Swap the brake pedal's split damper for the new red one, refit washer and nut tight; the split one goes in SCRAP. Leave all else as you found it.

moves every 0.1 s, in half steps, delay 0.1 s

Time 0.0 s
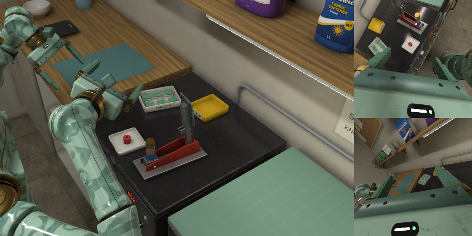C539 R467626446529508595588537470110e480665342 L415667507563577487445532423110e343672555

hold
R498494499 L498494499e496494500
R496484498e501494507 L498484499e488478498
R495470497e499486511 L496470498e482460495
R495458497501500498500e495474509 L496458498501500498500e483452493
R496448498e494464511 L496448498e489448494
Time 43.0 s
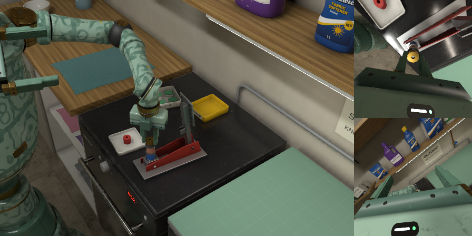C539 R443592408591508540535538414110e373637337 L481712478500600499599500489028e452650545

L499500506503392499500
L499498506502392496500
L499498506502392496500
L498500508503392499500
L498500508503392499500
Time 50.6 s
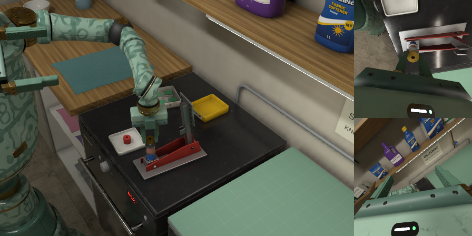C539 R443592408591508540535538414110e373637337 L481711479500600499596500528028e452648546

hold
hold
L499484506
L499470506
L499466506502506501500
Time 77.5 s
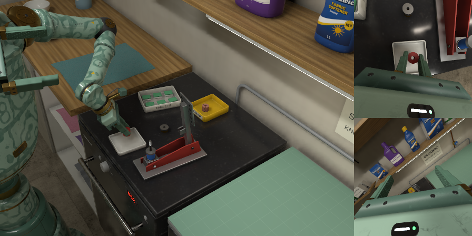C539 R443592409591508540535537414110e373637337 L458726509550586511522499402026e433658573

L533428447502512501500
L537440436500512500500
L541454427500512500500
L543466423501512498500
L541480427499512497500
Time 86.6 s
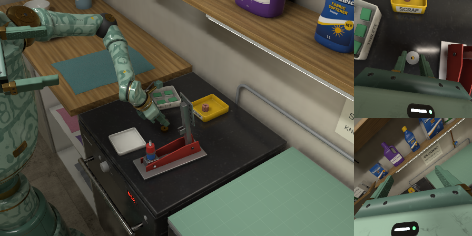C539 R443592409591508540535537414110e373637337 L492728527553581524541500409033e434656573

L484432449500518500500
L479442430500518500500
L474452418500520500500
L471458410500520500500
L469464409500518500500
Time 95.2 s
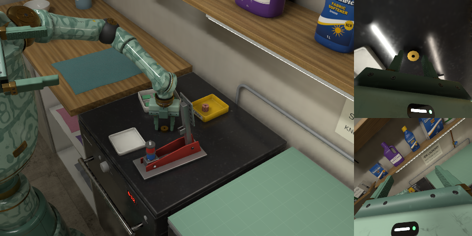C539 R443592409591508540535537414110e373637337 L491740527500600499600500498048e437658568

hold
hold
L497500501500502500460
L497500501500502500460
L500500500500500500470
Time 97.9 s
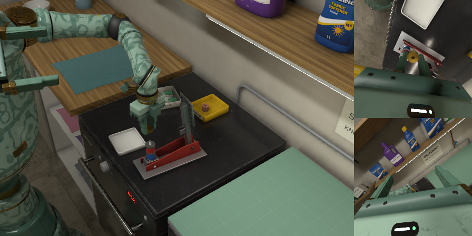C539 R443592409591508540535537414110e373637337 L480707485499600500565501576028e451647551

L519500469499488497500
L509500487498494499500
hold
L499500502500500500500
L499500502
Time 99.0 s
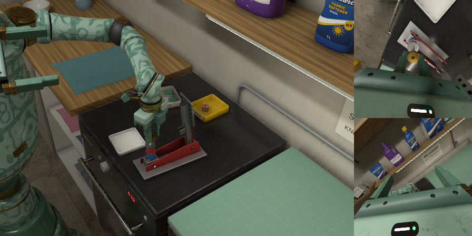C539 R443592409591508540535537414110e373637337 L482707478500600500556500583028e453647544

L491506504
L496512503
L499514502
L500512500
L498508499
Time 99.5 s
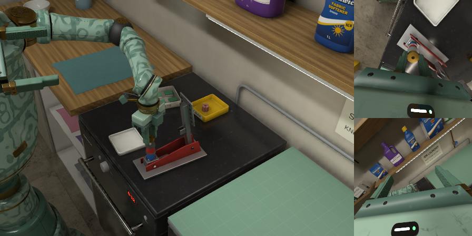C539 R443592409591508540535537414110e373637337 L481710479500600500556500583028e452648545

L498502499
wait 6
L498502499
L498508499500508500500
L497508501499546502500
L496502498499586502500
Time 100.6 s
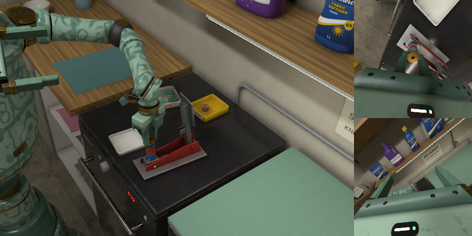C539 R443592409591508540535537414110e373637337 L481712479500600500558500582028e452649545

L496500498499606502500
L496500498499610502500
L496500498501610503500
L496500498501610503500
L496500498500610504500
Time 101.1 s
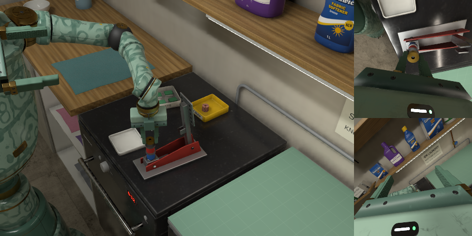C539 R443592409591508540535537414110e373637337 L481712479501600500600499503028e451653545

L496500498500608504500
L496500498501610503500
L496500498501612503500
L496500498501610503500
L496500498501610503500
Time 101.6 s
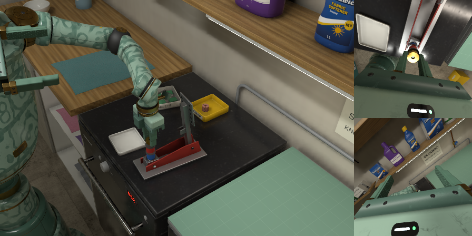C539 R443592409591508540535537414110e373637337 L480712479501600499552499415028e450657545

L496500498501610503500
L496500498503610504500
L497500496503610504500
L497500496501612503500
L497500496499610502500
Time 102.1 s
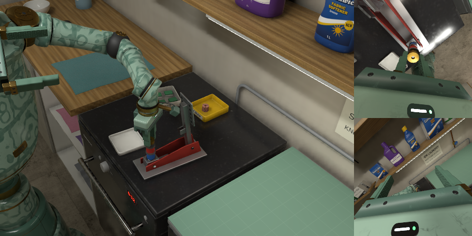C539 R443592409591508540535537414110e373637337 L480712479500600500453500412028e449660544

L497500496499610502500
L497500496501610503500
L497500496501602503500
L497500496499564502500
L497500496499524502500
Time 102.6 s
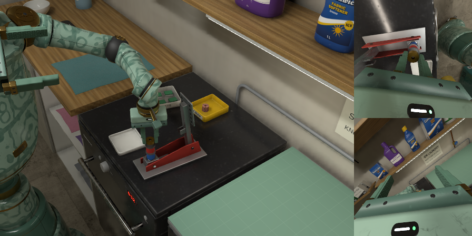C539 R443592409591508540535537414110e373637337 L481712479501600500400501492028e448664543

hold
hold
L496500495499500502510
hold
hold
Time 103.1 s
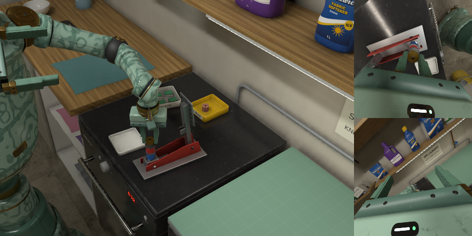C539 R443592409591508540535537414110e373637337 L480712479501600500400501503033e448664543

hold
L501498503500492500500
L502498501500454500500
L500498500498414499500
L499500502499396497500
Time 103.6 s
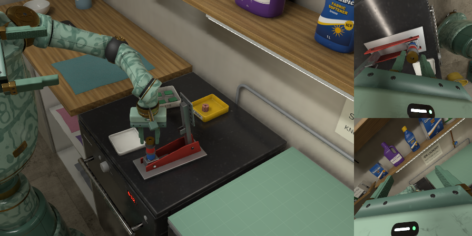C539 R443592409591508540535537414110e373637337 L480712479500600500401500488038e448664543

L499500502501392498500
L499498502501392498500
L500498500501392498500
L500498500499392497500
L497500501498392499500
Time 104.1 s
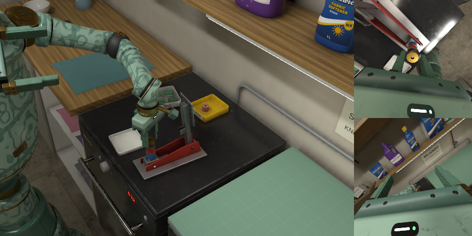C539 R443592409591508540535537414110e373637337 L480712479500600500458500409038e449659544

L497500501498394499500
L500498500501392498500
L500498500501392498500
L499500502500394500500
L499498502500392500500
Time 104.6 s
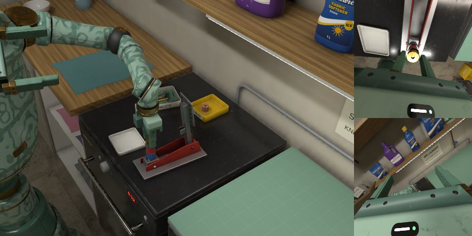C539 R443592409591508540535537414110e373637337 L480712479500600500555500417038e451655545

L500498500501392498500
L500498500499392497500
L497500501499392497500
L499498502501392498500
L500498500500392500500
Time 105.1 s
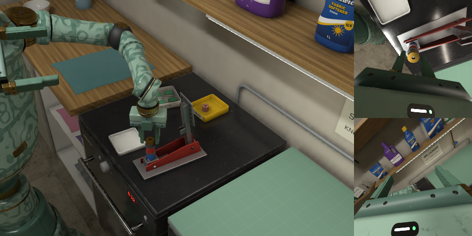C539 R443592409591508540535537414110e373637337 L480712479500600500600500505038e452651545

L500498500498392499500
L498500499499394497500
L499498502501392498500
L499498502500392500500
L500498500498392499500
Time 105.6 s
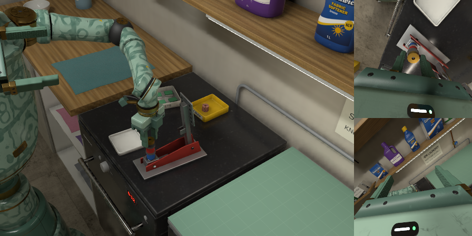C539 R443592409591508540535537414110e373637337 L480712479500600500547500588038e453647545

L498500499499392497500
L497500501501392498500
L498498499500392500500
L500498500499394497500
L499500502499400497500
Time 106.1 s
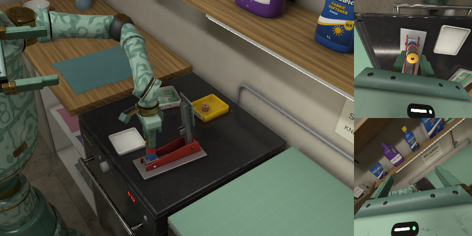C539 R443592409591508540535537414110e373637337 L480712479500600500449500586038e453643544

L499498502500438500500
L500498500500478500500
hold
L500500500500502500462
hold
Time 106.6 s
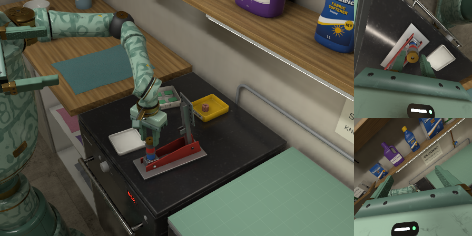C539 R443592409591508540535537414110e373637337 L480712479500600500414500552038e454641544

hold
L497498501
L497498501500508500500
L497498501500546500500
L497498501499586502500
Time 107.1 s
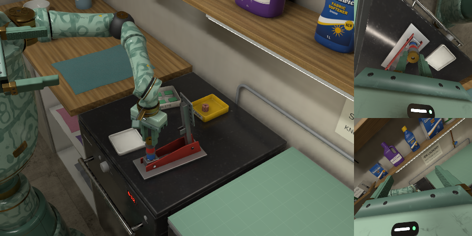C539 R443592409591508540535537414110e373637337 L480712478500600500416500554028e454641544

L497498501501604503500
L497498501501608503500
L497498501501608503500
L497498501501608503500
L497498501501608503500
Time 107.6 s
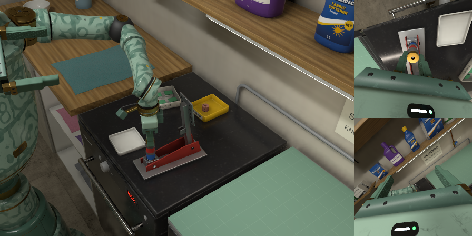C539 R443592409591508540535537414110e373637337 L480712479501600499493501600028e453645545

L498498499501610503500
L498498499501608503500
L498498499501608503500
L498498499502608501500
L498498499502610501500
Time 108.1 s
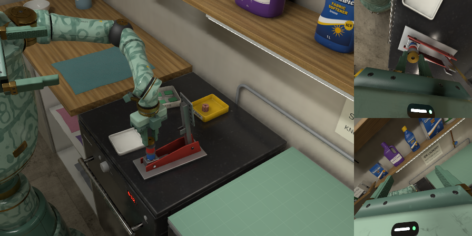C539 R443592409591508540535537414110e373637337 L481712479500600499582500558028e452649545

L496498498501608503500e495524497
L496498498501608503500
L496498498501608503500
L496498498501608503500
L496498498500610504500
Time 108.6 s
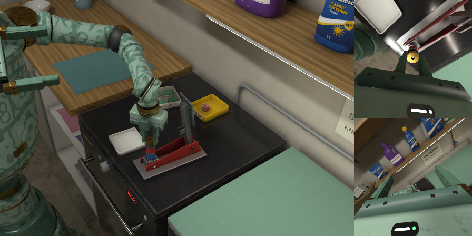C539 R443592409591508540535537414110e373637337 L481712479501600500592499460028e451654545

L496498498500608504500
L496498498501608503500
L496498498501608503500
L496498498501610503500
L496498498501608503500
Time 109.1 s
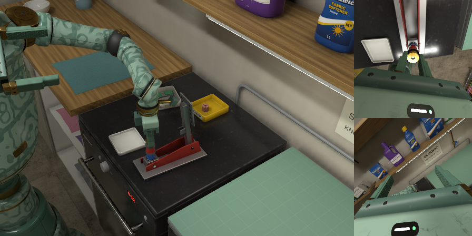C539 R443592409591508540535537414110e373637337 L481712479500600499512499401028e450658545

L496498498501608503500
L496498498501608503500
L496498498501608503500
L496498498501608503500
L496498498501608503500
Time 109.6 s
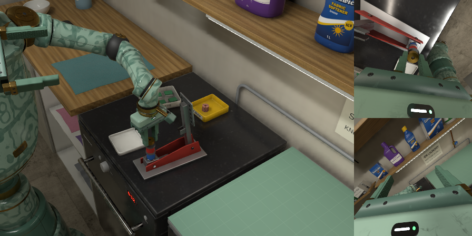C539 R443592409591508540535537414110e373637337 L481713479500600500421500439028e448662544

L496498498499602502500
L496498498499562502500
hold
hold
L496498498499500502500
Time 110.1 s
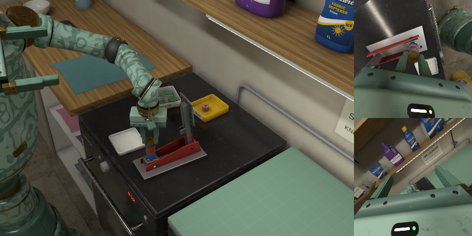C539 R443592409591508540535537414110e373637337 L481713479500600500400500503028e447664543

hold
hold
L496498498499500502510
hold
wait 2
L500500500500492500500
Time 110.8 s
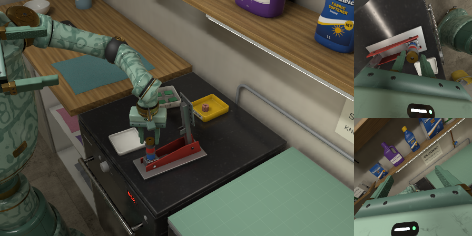C539 R443592409591508540535537414110e373637337 L480712479500600499400500503038e447664543

L500500500501454498500
L500498500501412498500
L499498502501396498500
L499500502498392499500
L499500502499390497500
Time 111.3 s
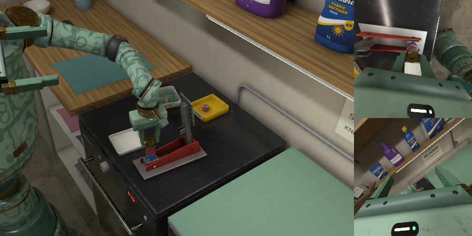C539 R443592409591508540535537414110e373637337 L480712479500600500413500451038e448662543

L499500502501390498500
L500498500501392498500
L500498500498394499500
L500498500498392499500
L497500501501392498500
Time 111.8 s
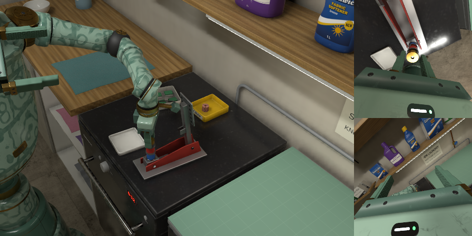C539 R443592409591508540535537414110e373637337 L480712479500600499497499400038e450658544

L499498502501392498500
L499498502501392498500
L500498500499392497500
L500500500498392499500
L499500502500392500500
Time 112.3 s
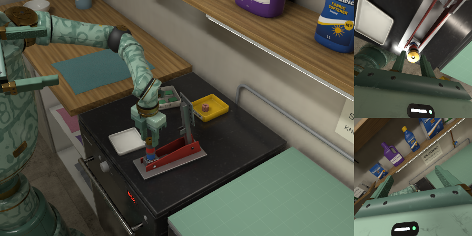C539 R443592409591508540535537414110e373637337 L480712479500600500584499446038e451654545

L497500501500390500500
L498498499501392498500
L500498500501392498500
L500498500499392497500
L499500502499394497500
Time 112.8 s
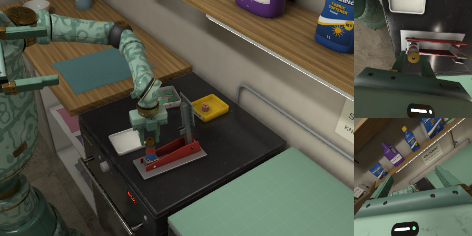C539 R443592409591508540535537414110e373637337 L480713479500600500589500545038e452650545

L499500502501394498500
L498498499500392500500
L498498499498392499500
L500498500499392497500
L499498502501392498500
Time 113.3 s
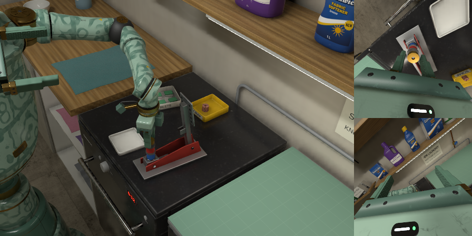C539 R443592409591508540535537414110e373637337 L480713478500600500508500600038e453646545

L499500502499394497500
L500500500499394497500
L500498500498400499500
L500498500500436500500
hold
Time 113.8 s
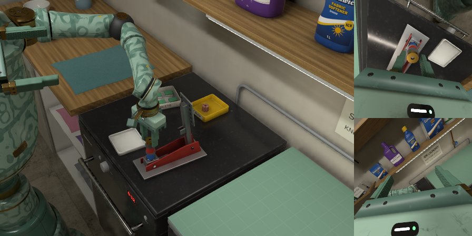C539 R443592409591508540535537414110e373637337 L480713479500600500420500561038e454642544

L497500501
L497500501500500500462
hold
hold
hold
hold
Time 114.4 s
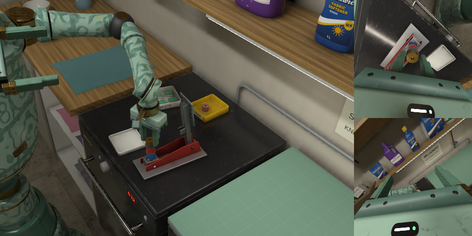C539 R443592409591508540535537414110e373637337 L480713479500600500415500552038e454642544

hold
L497498501500508500500
L497498501500546500500
L497498501499588502500
L497498501499604502500
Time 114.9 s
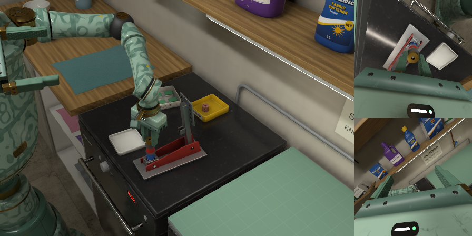C539 R443592409591508540535537414110e373637337 L480713478500600500423500564028e454642544

L497498501501608503500
L497498501501608503500
L498498499501608503500
L498498499501608503500
L498498499501608503500
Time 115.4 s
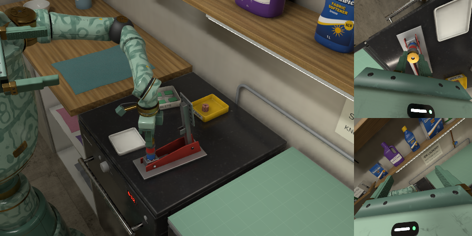C539 R443592409591508540535537414110e373637337 L480713479500600499514501599028e453646545

L498498499501608503500
L498498499501608503500
L498498499501608503500
L498498499501608503500
L496498498499608502500
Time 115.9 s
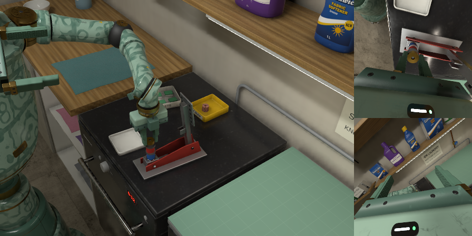C539 R443592409591508540535537414110e373637337 L480713479500600500592500539028e452650545

L496498498499608502500
L496498498501608503500e495522497
L496498498501610503500
L496498498501608503500
L496498498501608503500
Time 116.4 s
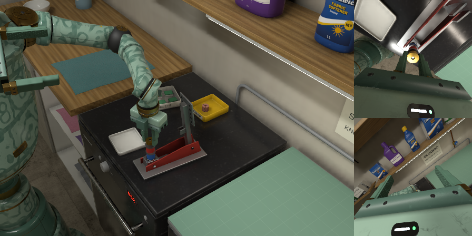C539 R443592409591508540535537414110e373637337 L481713479501600500581499441028e451655545

L496498498500608504500
L496498498500608504500
L496498498501608503500
L496498498501608503500
L496498498501608503500
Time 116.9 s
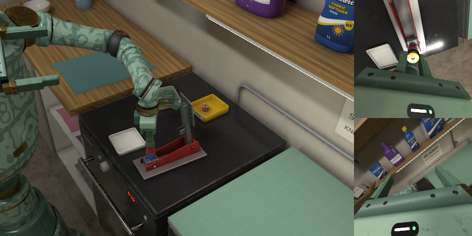C539 R443592409591508540535537414110e373637337 L481713479500600499491499400028e449659545

L496498498502608501500
L496498498502608501500
L496498498501608503500
L496498498501608503500
L496498498501600503500
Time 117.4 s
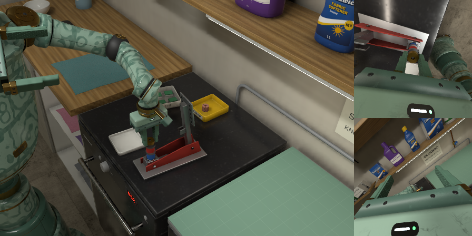C539 R443592409591508540535537414110e373637337 L481713479500600499410500456028e448663544

L496498498499562502500
L496498498500522500500
hold
hold
L496498498499498502510
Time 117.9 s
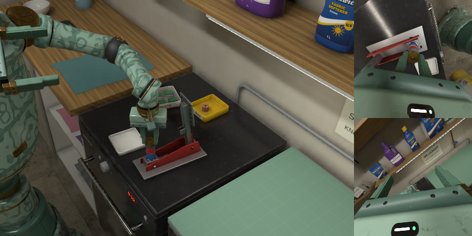C539 R443592409591508540535537414110e373637337 L481713479501600500400501503028e448664543

hold
hold
hold
L500500500500476500500
L500500500501432498500
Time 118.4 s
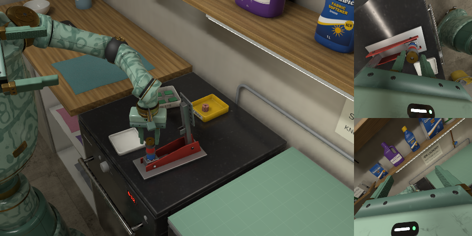C539 R443592409591508540535537414110e373637337 L480713479500600499400500503038e448664543

L499498502501402498500
L499498502499394497500
L499500502499390497500
L500500500500392500500
L500498500500392500500
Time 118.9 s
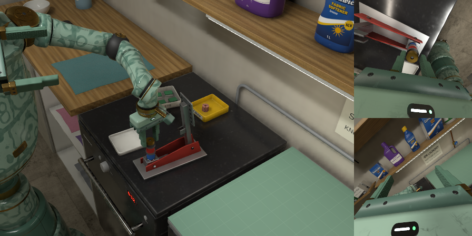C539 R443592409591508540535537414110e373637337 L480713479500600500432500427038e449661544

L500498500501392498500e504490502
L497500501499392497500
L497500501499392497500
L499498502501392498500
L500498500500390500500
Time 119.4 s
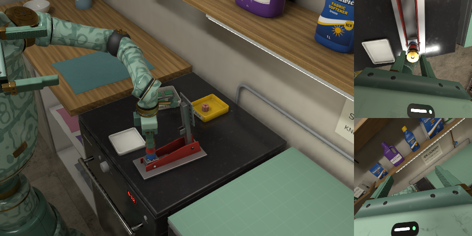C539 R443592409591508540535537414110e373637337 L480713479500600499527499404038e450658545

L500500500500392500500
L500500500501392498500
L499498502499392497500
L499498502499392497500
L499498502500392500500
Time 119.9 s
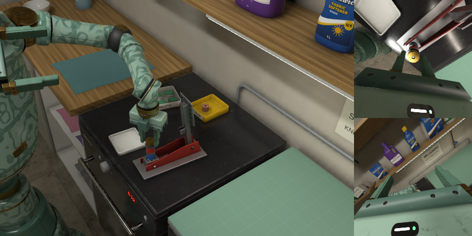C539 R443592409591508540535537414110e373637337 L480713479500600500597500474038e451653545

L500498500500394500500
L500500500501392498500
L500500500501392498500
L498498499499392497500
L497498501499392497500
